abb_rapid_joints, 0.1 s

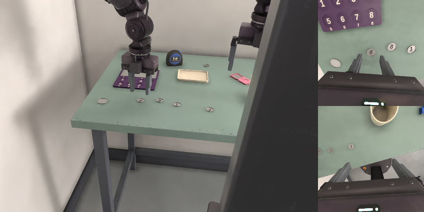R joints 3 -4 -40 97 -4 -102 44, 374 41 176, 0 0 -100, 0 -100 0, 110. L joints 20 61 -56 84 -55 -24 96, 361 379 48, -1 0 -100, 0 -100 0, 46. Torso joints 931. Base. Camera -336 87 469, 80 26 -54, 32 -95 3
T_ROB_R: MoveAbsJ [3.0,-3.5,-39.9,97.0,-3.9,-101.5,43.9], vmax, fine, tool0;
T_ROB_R: g_MoveTo 110.0;
T_ROB_L: MoveAbsJ [20.4,61.0,-56.1,84.4,-55.0,-23.9,96.0], vmax, fine, tool0;
T_ROB_L: g_MoveTo 46.2;
Set_torso [930.7];
Set_base [0.0,0.0,0.0];

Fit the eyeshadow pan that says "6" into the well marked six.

T_ROB_R: MoveAbsJ [3.0,-3.5,-40.0,97.0,-3.9,-101.5,43.9], vmax, fine, tool0;
T_ROB_L: MoveAbsJ [20.2,60.3,-56.4,83.5,-54.0,-24.0,95.2], vmax, fine, tool0;
